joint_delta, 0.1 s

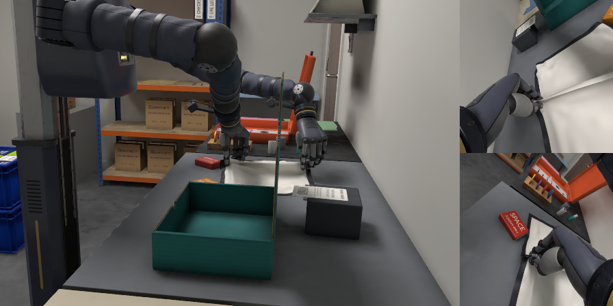R joints 83 11 -116 102 59 -29 27, 391 114 41, 0 0 -100, 16 99 0, 0, tips 16 35 123, 21 47 125, 4 43 124, -12 47 122, -28 49 110. L joints 58 29 -66 65 90 -60 -51, 613 116 41, 0 0 -100, -27 96 0, 0, tips 15 -40 125, 21 -53 126, 3 -50 125, -12 -47 121, -27 -49 109. Torso joints 720. Base. Camera 522 -1161 386, -10 97 -24, 99 11 3

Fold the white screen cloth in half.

R516502508513514491501500t504535482i497479489m502492496r500501500 L509508503518498490516500t506459476i497527486m502511494r500500500l500500500 B500500500
